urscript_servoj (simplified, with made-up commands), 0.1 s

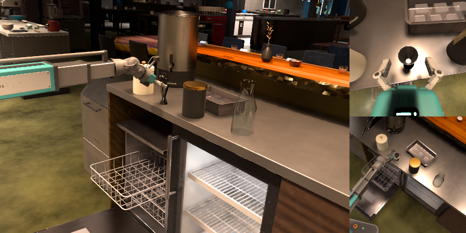R joints 18 117 100 -20 -35 -157, 853 -301 903, 72 -44 -54, -51 -86 1, 69. Torso joints 682. Camera -474 -1012 1298, 85 40 -34, 45 -89 5
servoj([0.3154, 0.117, 0.100, -0.3419, -0.6103, -2.7477])
rq_move(2)
set_torso([0.682])

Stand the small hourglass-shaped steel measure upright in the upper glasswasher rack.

servoj([0.3225, 0.126, 0.110, -0.3040, -0.6428, -2.7791])
